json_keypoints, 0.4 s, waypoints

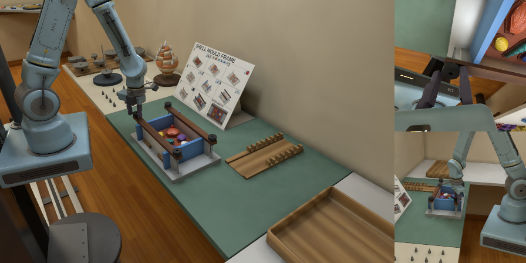R 383 11 117, -2 0 -100, 67 -74 -2, 36. Base. Camera 265 -961 657, 29 79 -55, 94 -35 0
{"arm": {"points": [385.5, 10.8, 237.4, 363.9, 31.5, 117.9, 401.5, -9.9, 117.0]}, "base": [0.0, 0.0, 0.000]}

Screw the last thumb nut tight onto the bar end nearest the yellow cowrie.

{"arm": {"points": [389.7, 30.4, 238.6, 358.6, 28.7, 119.4, 414.2, 35.3, 117.9]}, "base": [0.0, 0.2, 0.001]}
